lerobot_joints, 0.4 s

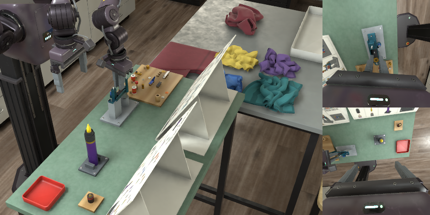R joints 164 36 -146 100 -85 51 128, 442 -290 328, 0 0 -100, 0 -100 0, 110. L joints 124 5 -116 98 -62 30 78, 436 -26 128, -1 0 -100, -97 25 1, 15. Torso joints 749. Base. Camera 1134 -1083 1047, -34 69 -63, 90 44 0
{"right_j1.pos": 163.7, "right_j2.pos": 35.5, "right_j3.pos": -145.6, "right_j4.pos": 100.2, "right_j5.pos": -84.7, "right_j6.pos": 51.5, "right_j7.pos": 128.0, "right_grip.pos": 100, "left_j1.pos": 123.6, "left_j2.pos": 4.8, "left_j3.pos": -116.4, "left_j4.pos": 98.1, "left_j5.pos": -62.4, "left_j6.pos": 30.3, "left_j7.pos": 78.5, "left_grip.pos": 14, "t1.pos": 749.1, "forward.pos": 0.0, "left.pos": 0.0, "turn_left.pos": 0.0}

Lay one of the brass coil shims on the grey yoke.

{"right_j1.pos": 163.7, "right_j2.pos": 35.6, "right_j3.pos": -145.6, "right_j4.pos": 100.2, "right_j5.pos": -84.6, "right_j6.pos": 51.5, "right_j7.pos": 128.0, "right_grip.pos": 100, "left_j1.pos": 123.4, "left_j2.pos": 4.8, "left_j3.pos": -116.7, "left_j4.pos": 98.0, "left_j5.pos": -62.2, "left_j6.pos": 30.2, "left_j7.pos": 78.3, "left_grip.pos": 9, "t1.pos": 749.1, "forward.pos": 0.0, "left.pos": 0.1, "turn_left.pos": 0.0}
